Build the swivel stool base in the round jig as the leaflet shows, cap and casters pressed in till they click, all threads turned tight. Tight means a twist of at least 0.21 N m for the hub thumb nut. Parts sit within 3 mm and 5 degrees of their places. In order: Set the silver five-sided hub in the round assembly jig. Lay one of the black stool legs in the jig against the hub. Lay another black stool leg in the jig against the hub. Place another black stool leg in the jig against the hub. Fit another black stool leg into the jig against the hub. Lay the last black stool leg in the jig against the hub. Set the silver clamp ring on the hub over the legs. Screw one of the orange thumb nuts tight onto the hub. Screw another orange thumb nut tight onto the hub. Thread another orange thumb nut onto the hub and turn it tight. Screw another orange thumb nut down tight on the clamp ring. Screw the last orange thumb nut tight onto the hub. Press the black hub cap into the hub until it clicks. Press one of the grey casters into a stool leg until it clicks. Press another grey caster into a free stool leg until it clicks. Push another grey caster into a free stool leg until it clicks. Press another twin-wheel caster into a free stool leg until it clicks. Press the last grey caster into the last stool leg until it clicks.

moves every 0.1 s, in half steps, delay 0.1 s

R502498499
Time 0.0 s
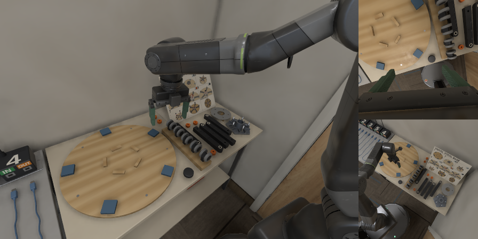C537 R501589368500600500591500542110e568495314

B502504500
B508513500
B515526500
B522537500
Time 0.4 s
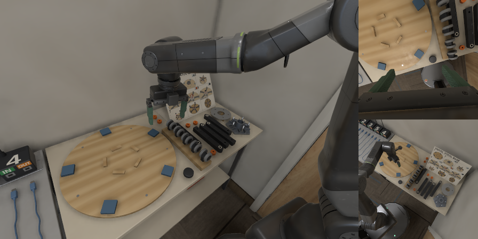C537 R495589368500600500591500542110e561495315

B527545501
B529550501
B529550500
B527547500
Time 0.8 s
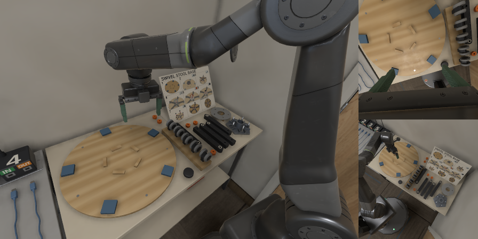C537 R467589371500600500591500542110e537495317

B523540501
B518530501
B511518500
hold
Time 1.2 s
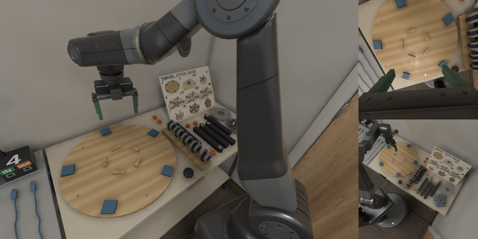C537 R453589372501600500591500542110e521495318

hold
hold
hold
hold
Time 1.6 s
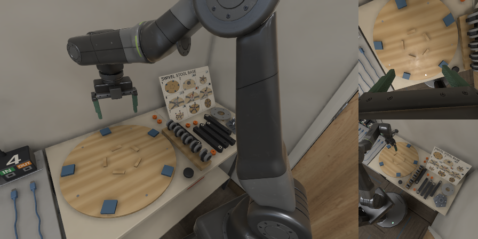C537 R454589372500600500591500542110e521495318

hold
R504498499
hold
hold
R517494507500500500460
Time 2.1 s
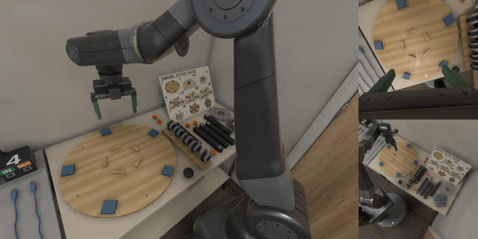C537 R454589372500600500591500542110e521495318

R537492515500502500460
R562492528500504500460
R583492540500506500465
R601494549500506500500
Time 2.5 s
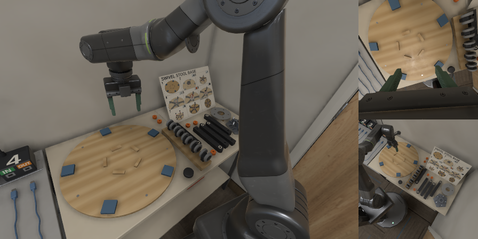C537 R469588379500600500592500539064e528493319

R611498554500506500500
R613500555500508500500
R613502555500508500500
R613504555502508499500
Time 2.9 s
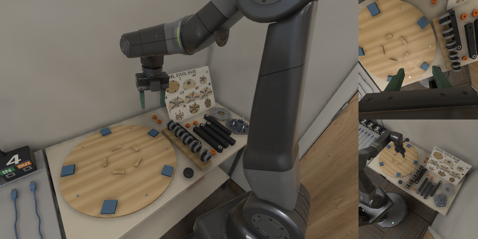C537 R493588392500600499594501534064e538490322

R615504554502506499500
R615506554502506499500
R613508555500508500500
R611508556499508498500
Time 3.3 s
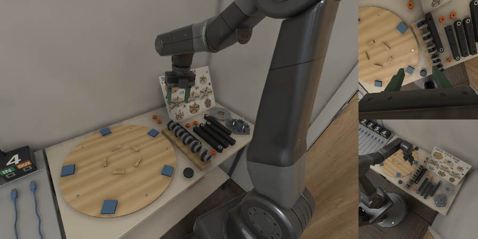C537 R515590402499600499595501530064e546489326

R611510556501508497500
R611512556502506499500
R613514555502506499500
R613516553499508498500
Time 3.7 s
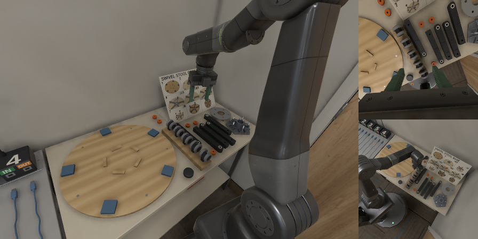C537 R539593415499600500597501525064e552491334

R611518554499508498500
R609522554502506499500
R609522554502506499500
R608524553501508497500
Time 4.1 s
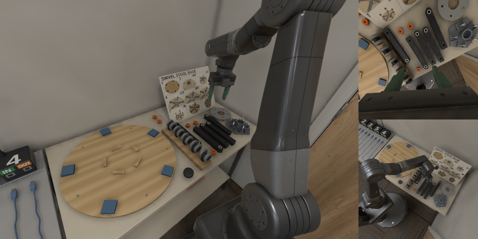C537 R563597427499600500598501520064e559496345

R608530553501508497500
R608534551500508500500
R606538551500508500500
R603544550502506499500
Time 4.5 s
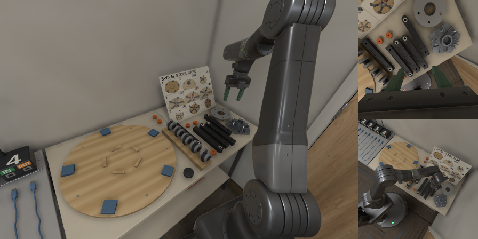C537 R587605439499600499599501514064e568504359

R599550549502506499500
R593562545502508499500
R583574540501508497500
R563580530501506497500
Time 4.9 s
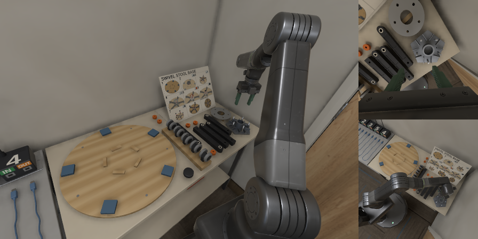C537 R607619449499600499600501508064e579517372

R540580520502506499500
R520564508
R506544500
R499522498
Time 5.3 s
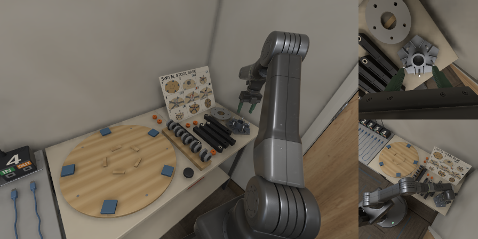C537 R613633452499600500600501506064e583526379

hold
hold
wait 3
R497496497
hold
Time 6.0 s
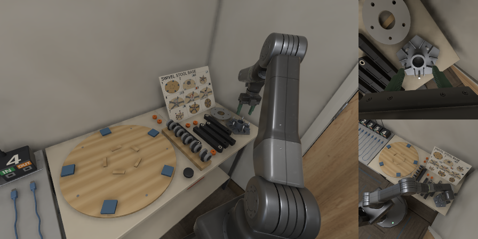C537 R613634452500600500600500506064e583526380

R499496496
hold
hold
R499512498500502500500
R499528498
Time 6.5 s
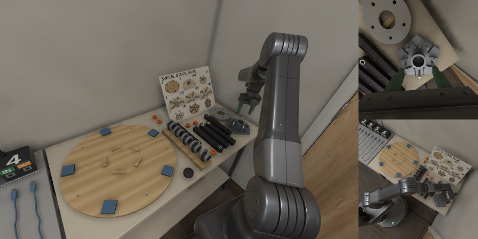C537 R613635452500600500600500505064e583526380

R501546496
R501556496
R499558498
R499554498
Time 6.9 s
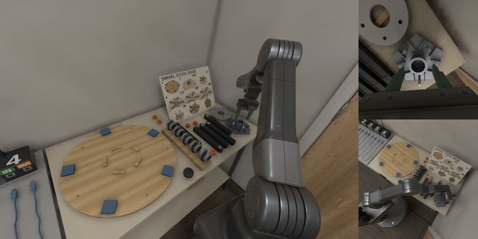C537 R613648452499600500600501505064e584532384

R499542498
R499530498500502500470
R499514498
R499502498
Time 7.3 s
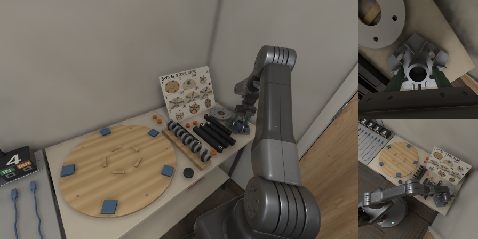C537 R613654452499600499600501504064e584537386

hold
hold
R499498498
R499496498
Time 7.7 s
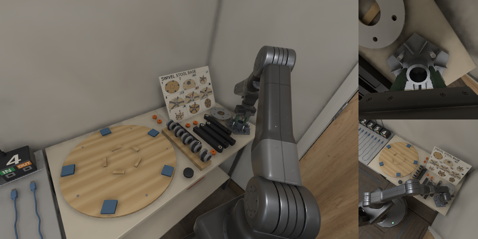C537 R613654452499600500600501504049e584537386

R499480498
R497462499
R495438497
R487422492
R465422482
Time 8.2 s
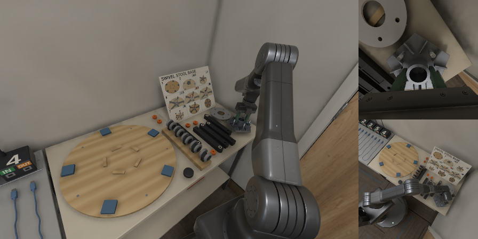C537 R613646452499600500600501504049e583530382

R439434468
R413448460
R398454452
R389462446500498500500
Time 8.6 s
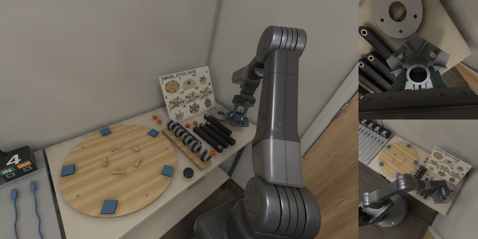C537 R595632443500600500600500504049e573517373

R389468446
R387476447500500500500
R387478445
R385480446
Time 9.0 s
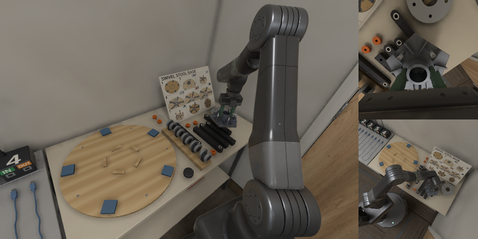C537 R573628433500600500600500504049e560507363

R385482446
R385486446
R387488445
R387490445
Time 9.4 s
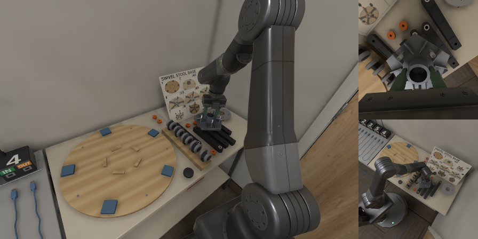C537 R548625422500600500600500504049e548502353

R385492446
R385492446
R386494447
R386496447
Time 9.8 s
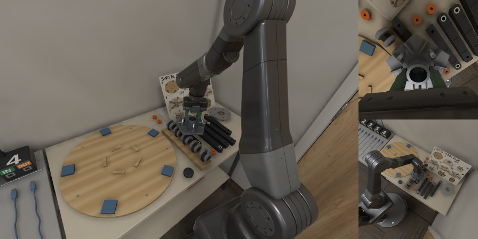C537 R523625410500600500600500504049e537500345

R386498447
R387500447
R387502447
R386504447
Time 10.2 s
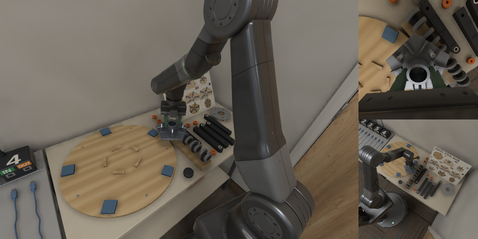C537 R499625398500600500600500504049e526501339

R386506447
R386510447
R387514447
R388518449
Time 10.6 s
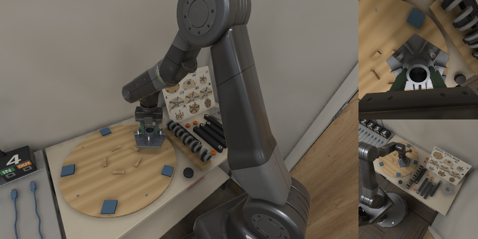C537 R474628387500600500600500504049e513505334

R393524451
R410532458
R433536470
R461536484
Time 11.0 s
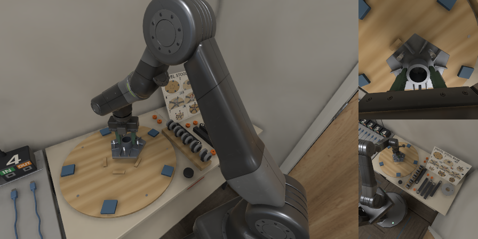C537 R451636376500600500600500504049e500513330

R485530494
R498516501
hold
hold
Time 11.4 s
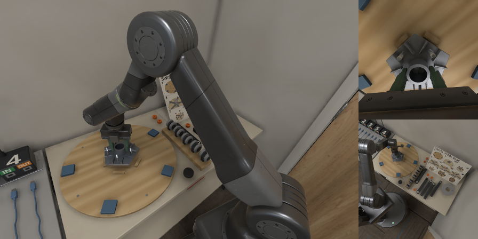C537 R448641375500600500600500504049e497516331

hold
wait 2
R506494500
hold
R504494501
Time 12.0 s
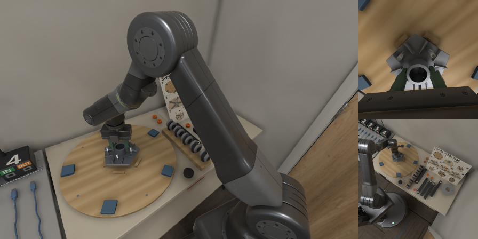C537 R449641376500600500600500504049e497516331

hold
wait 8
R503506501
R502518506
R502528506
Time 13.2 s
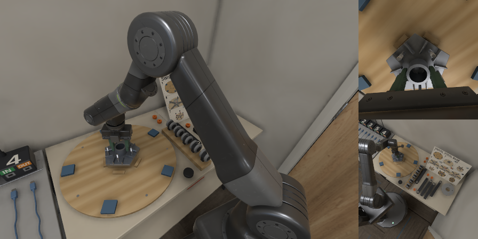C537 R449643376500600500600500504049e496518332

R503530501499500503500
R504524499
R502514499
R502508499
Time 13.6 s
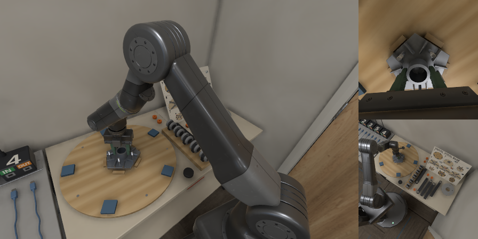C537 R449650377499600499600501504049e494521334

R502508499
hold
hold
hold
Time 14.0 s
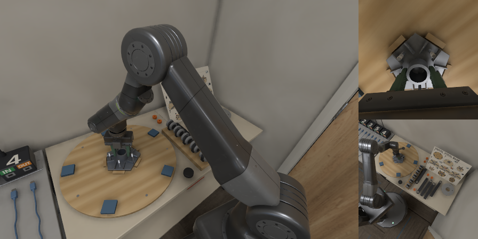C537 R449651377500600499600500505049e493522335

R502500499502500499513
hold
hold
hold
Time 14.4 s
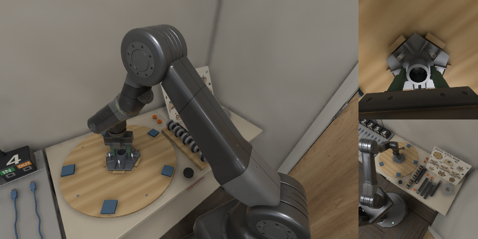C537 R449651377500600500600500505062e493523335

hold
hold
R504490499
R504472499
R504452501501506502500
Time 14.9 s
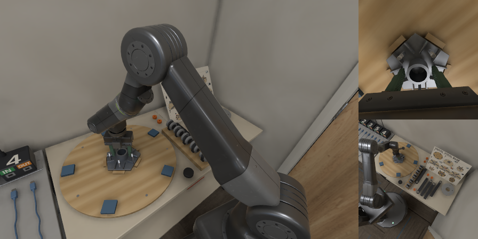C537 R449649377500600500600500505062e494521334

R509438501501514502500
R525436511500526500500
R552440525497542499500
R579450541498558501500
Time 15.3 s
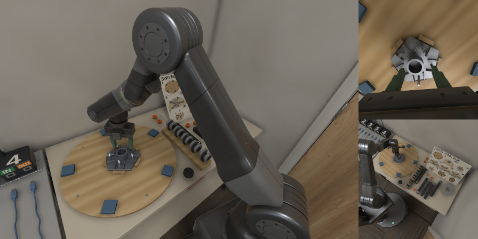C537 R457635381499600499598500479062e502513333

R599460551500568500500
R609472556502572499478
R612480558500574500500
R614486557499574498500
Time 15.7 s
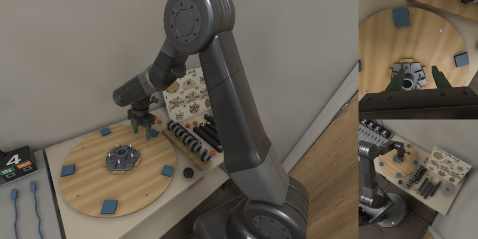C537 R480629393499600500572501431062e516506338

R614490559499574498500
R614496559500574500500
R614500559502574499500
R614504557501574497500
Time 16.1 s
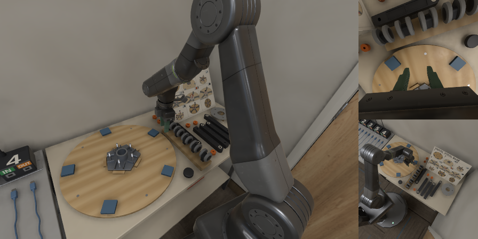C537 R505629406499600500524500403040e527503345

R614508557499574498500
R612514558500574500500
R612520558502574499500
R609528556501572497500
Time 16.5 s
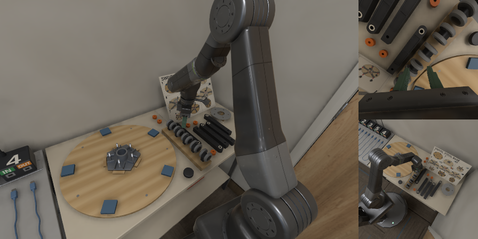C537 R526632418499600500474500403040e538506355

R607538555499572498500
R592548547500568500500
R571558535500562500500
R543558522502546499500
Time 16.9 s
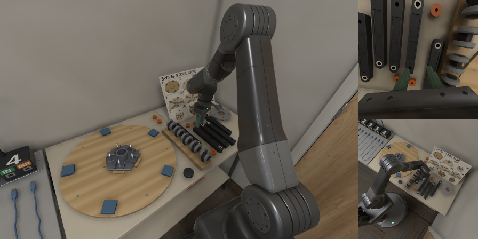C537 R547644429499600499427499432040e546514368

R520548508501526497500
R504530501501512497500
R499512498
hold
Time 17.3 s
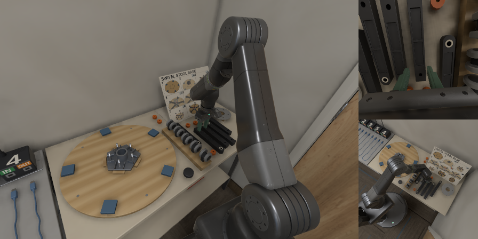C537 R549650430500600500421500438040e547518372

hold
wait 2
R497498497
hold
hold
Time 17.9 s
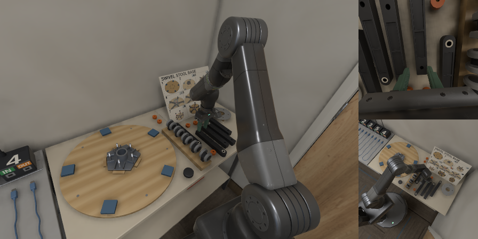C537 R548650429500600500421500438040e546518372

hold
R506494485
R511490471501502502500
R515496463
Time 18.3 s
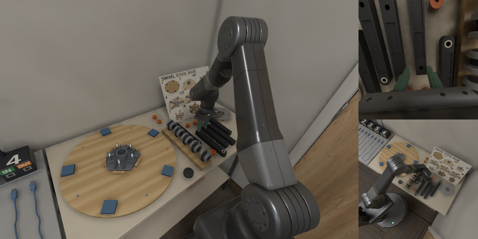C537 R549649427500600500421500438040e547516370

R514504466500502500500
R508506478
hold
hold
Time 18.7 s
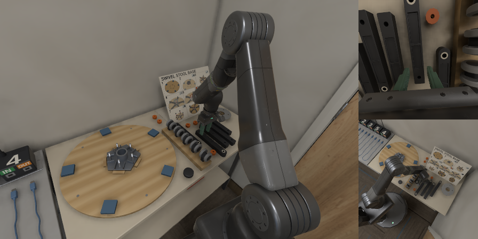C537 R552650422500600500420500439040e548515369

hold
R499508498
R500520500
R500532500
R499538498
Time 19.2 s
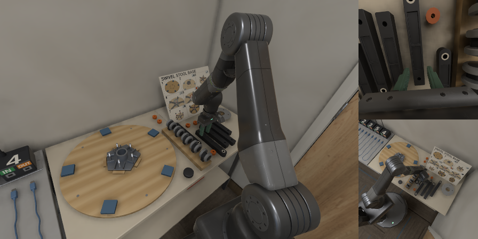C537 R552653422500600500420500439040e547518372

R499532498
R499522498500500500475
R499510498
hold
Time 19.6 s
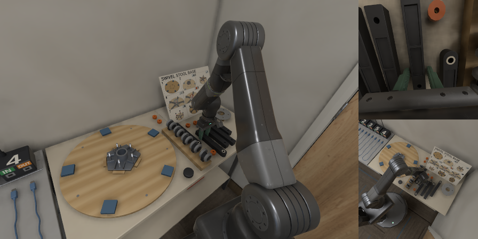C537 R551659422500600500420500439040e546521375

hold
hold
hold
R502496499
R502482499
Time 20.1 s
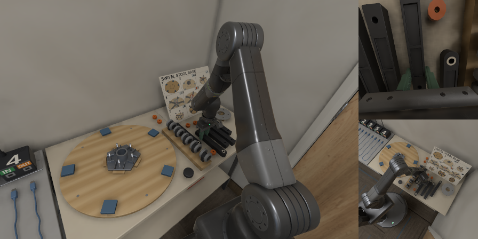C537 R551660422500600500421500439029e547521375

R499462498
R496440495500498500500
R491424492500494500500
R473422482500490500500
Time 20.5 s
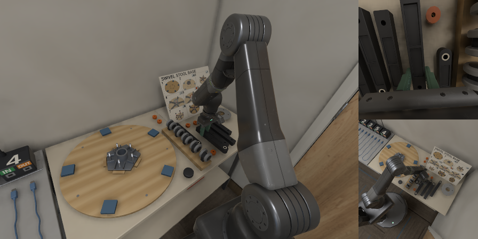C537 R550646421499600500422500437029e548514368

R449430466499486498500
R425442451499482498500
R409452442500478500500
R399462437500478500500
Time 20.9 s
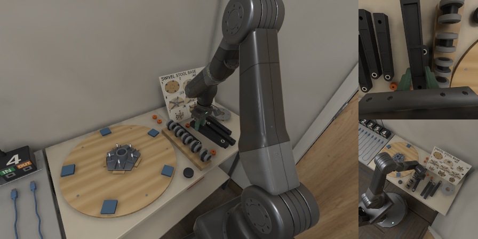C537 R533634411500600500432501426029e542504354

R396472434498478501500
R395480432498478501500
R395484432501478502500
R393490432500478500500
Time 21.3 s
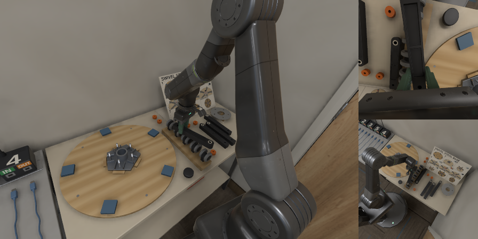C537 R513630398500600501444501417029e532500342

R393494432498478501500
R394500434498478501500
R394504434499478503500
R396510434501478502500
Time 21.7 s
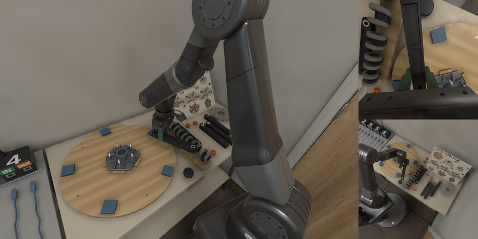C537 R486631382500600500460500408029e521500334

R401518436500480500500
R415526446498482501500
R436532460498486501500
R465532478500490500500
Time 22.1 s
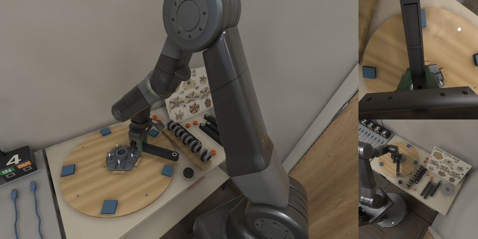C537 R470637371500600500472500404029e510505329

R489530491
R499516498
hold
hold
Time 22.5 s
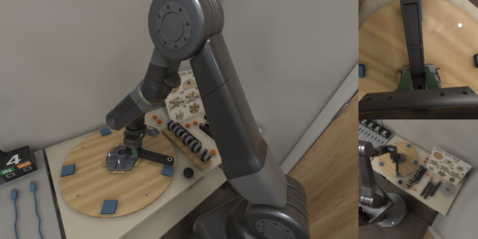C537 R469640371500600500473500404029e507508329

hold
hold
R504498501
hold
R504498501
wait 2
